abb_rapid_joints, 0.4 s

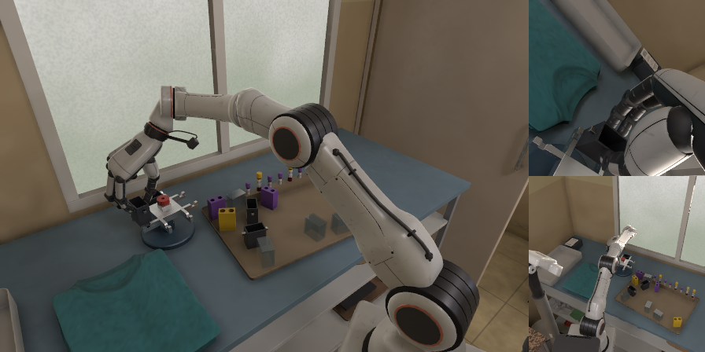R joints 12 47 54 15 84 -124, 802 -26 157, 17 -4 -99, 29 96 1, 30, tips 22 40 176, 33 91 178, 9 91 178, -15 61 79, -31 59 72. Torso joints 512. Base. Camera 121 467 709, 42 -74 -52, -87 -50 1
MoveAbsJ [12.4,46.7,54.2,15.1,84.0,-123.6], vmax, fine, tool0;
g_MoveTo 30.2;
Set_thumb [21.6,39.9,176.0];
Set_index [33.3,91.3,177.8];
Set_middle [8.8,91.5,177.5];
Set_ring [-14.7,61.0,79.0];
Set_little [-31.3,59.5,71.8];
Set_torso [512.2];
Set_base [0.0,0.0,0.0];

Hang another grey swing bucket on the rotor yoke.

MoveAbsJ [12.5,46.8,54.6,15.4,83.5,-123.8], vmax, fine, tool0;
g_MoveTo 15.7;
Set_thumb [23.6,63.8,169.0];
Set_index [31.6,79.6,174.7];
Set_middle [8.2,80.0,173.0];
Set_ring [-15.0,61.5,78.6];
Set_little [-30.6,59.4,71.8];
Set_base [0.1,0.0,0.0];
